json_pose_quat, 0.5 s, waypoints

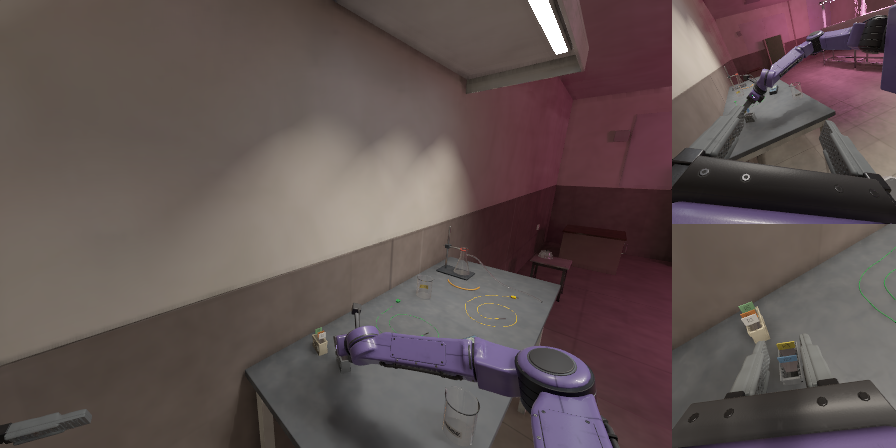R 629 -504 959, 75 -34 -57, -41 -91 0, 39. L 517 58 1124, -25 -97 -7, -86 26 -43, 94. Base. Camera 123 -59 1488, 76 -61 -23, -63 -78 0
{"right": {"position": [0.629, -0.504, 0.959], "rotation": [0.099, 0.865, -0.186, 0.455], "gripper": 0.039}, "left": {"position": [0.517, 0.058, 1.124], "rotation": [0.433, 0.307, -0.664, 0.527], "gripper": 0.094}, "base": [0.000, 0.000, 0.000]}

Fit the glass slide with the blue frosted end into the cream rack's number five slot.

{"right": {"position": [0.630, -0.505, 0.954], "gripper": 0.036}}
